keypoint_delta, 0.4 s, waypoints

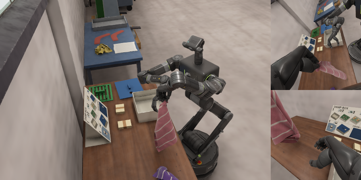R 104 1163 1370, 19 82 -53, -94 0 -34, 50, tips 15 14 125, 21 79 125, 4 79 125, -12 80 122, -28 82 109. L 117 901 1157, 0 100 0, 61 0 -79, 0, tips 13 -39 125, 17 -51 126, 4 -50 126, -13 -47 122, -28 -49 109. Base. Camera 1356, -4 58 81, 100 7 0

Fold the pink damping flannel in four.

R500500500504500501496500498t500500500i500500500m500500500r500500500l500500500 L500500500t505477491i502514494m501506497r500499500l500500500 B500500500
